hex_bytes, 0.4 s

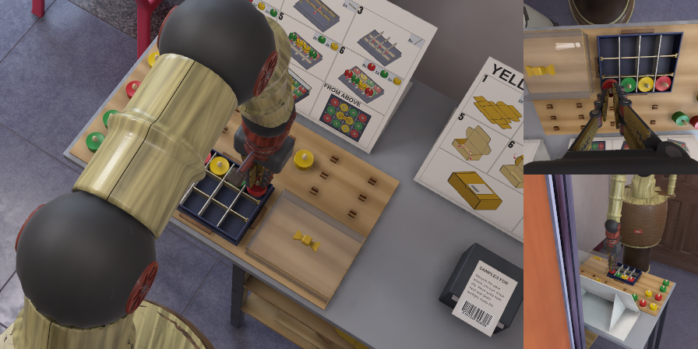R 55 1270 497, 0 100 0, -85 0 53, 8. Camera 1347, 4 93 37, 100 -5 0

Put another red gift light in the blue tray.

80080B81C8008007FFF5E
